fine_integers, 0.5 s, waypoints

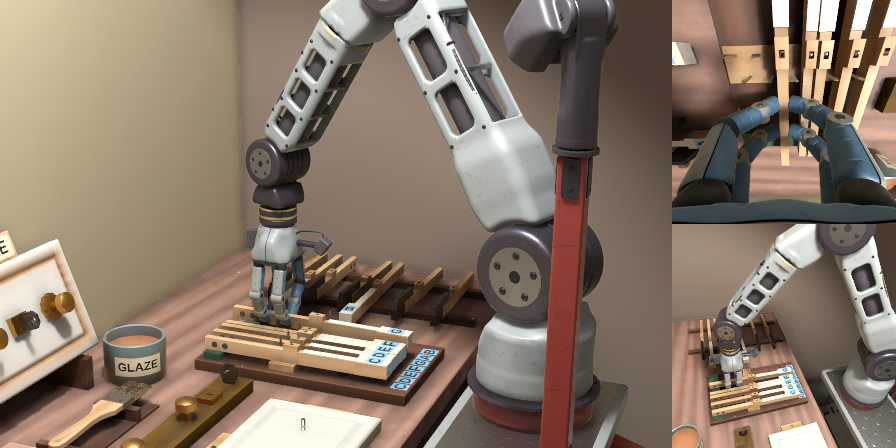R 744 -145 67, 1 0 -100, -1 100 0, 5, tips 19 -11 146, 18 11 147, -18 11 146, -18 -11 146. Camera 11 1376 708, 37 -89 -28, -92 -39 1
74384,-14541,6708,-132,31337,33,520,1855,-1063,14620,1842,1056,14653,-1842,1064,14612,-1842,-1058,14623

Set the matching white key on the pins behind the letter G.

74398,-14542,6079,-130,31219,7,0,1855,-417,14321,1842,44,14185,-1842,157,14212,-1842,-114,14225
